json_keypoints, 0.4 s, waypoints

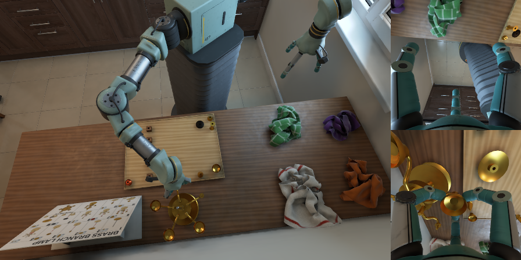R 469 -561 157, 3 -6 -100, -38 92 -6, 34, tips 0 -29 132, 20 10 132, -20 11 132. L 471 113 397, 0 0 -100, 0 -100 0, 142, tips 0 82 147, 71 -41 147, -71 -41 147. Base. Camera 623 -553 1010, -31 25 -92, 66 75 -2
{"right": {"points": [465.7, -553.6, 276.8, 479.3, -585.3, 158.8, 458.8, -535.7, 155.4], "thumb": [0.0, -29.0, 131.7], "index": [20.3, 10.1, 131.7], "middle": [-20.4, 10.6, 131.6]}, "left": {"points": [471.5, 112.6, 516.5, 471.3, 31.7, 396.4, 471.1, 193.8, 396.7], "thumb": [0.0, 82.0, 146.6], "index": [71.1, -41.0, 146.5], "middle": [-71.1, -41.1, 146.5]}, "base": [0.0, 0.0, 0.000]}

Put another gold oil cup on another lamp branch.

{"right": {"points": [465.9, -554.1, 277.0, 479.2, -585.2, 158.9, 459.3, -536.9, 155.5], "thumb": [0.0, -29.0, 132.2], "middle": [-20.4, 10.0, 131.6]}, "left": {"points": [471.2, 112.6, 516.6, 471.2, 31.6, 396.5, 471.0, 193.7, 396.6]}}
